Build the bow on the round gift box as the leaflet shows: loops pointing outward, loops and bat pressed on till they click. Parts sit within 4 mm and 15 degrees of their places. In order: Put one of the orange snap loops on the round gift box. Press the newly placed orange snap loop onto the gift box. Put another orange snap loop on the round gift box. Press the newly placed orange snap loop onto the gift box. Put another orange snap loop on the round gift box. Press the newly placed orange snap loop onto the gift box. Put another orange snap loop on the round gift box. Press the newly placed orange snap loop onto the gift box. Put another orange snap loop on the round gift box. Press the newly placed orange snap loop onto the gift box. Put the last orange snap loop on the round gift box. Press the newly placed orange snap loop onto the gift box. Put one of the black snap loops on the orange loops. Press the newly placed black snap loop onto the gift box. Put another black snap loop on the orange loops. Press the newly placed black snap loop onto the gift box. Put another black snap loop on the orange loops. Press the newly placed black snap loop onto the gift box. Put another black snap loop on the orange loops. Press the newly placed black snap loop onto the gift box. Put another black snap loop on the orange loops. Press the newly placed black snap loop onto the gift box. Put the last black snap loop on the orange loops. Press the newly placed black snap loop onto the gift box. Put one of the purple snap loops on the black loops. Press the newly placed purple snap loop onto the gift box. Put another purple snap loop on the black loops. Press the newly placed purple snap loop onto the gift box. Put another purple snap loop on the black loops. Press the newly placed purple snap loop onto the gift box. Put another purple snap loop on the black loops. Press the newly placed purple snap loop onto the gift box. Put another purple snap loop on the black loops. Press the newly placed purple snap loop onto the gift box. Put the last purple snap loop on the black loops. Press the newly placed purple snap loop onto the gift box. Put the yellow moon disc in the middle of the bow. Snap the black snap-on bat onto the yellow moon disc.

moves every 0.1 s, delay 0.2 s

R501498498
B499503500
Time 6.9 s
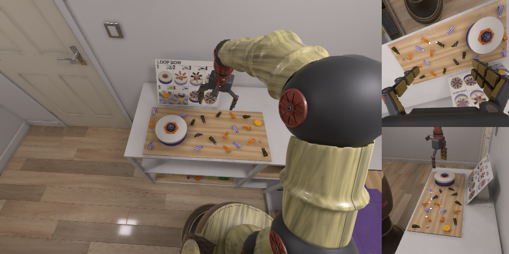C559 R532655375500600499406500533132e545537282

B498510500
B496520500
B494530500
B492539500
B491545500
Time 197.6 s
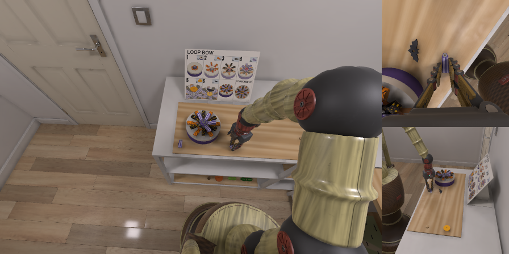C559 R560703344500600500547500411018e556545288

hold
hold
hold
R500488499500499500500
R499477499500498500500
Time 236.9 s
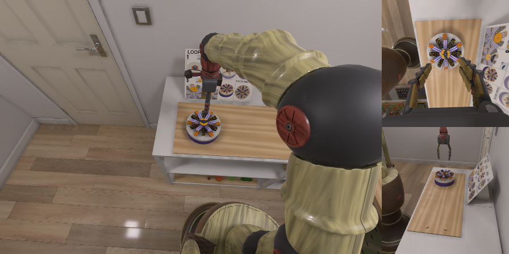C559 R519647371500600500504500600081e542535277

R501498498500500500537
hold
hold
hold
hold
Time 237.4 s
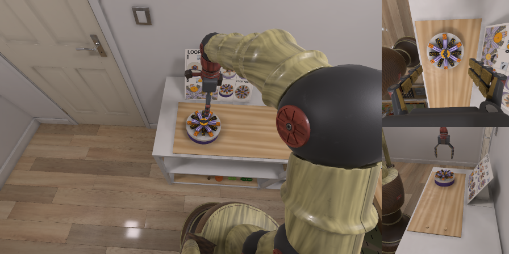C559 R520647371500600500504500600125e542535276

hold
hold
hold
hold
hold
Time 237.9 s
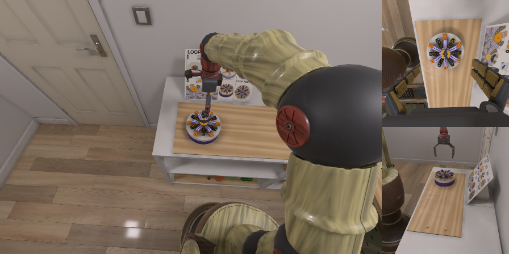C559 R520647371500600500504500600132e542535276

hold
hold
hold
hold
hold
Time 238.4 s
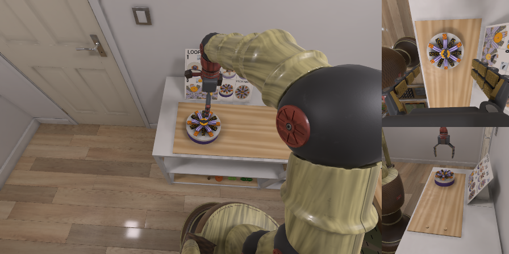C559 R520647371500600500504500600132e542535276

done
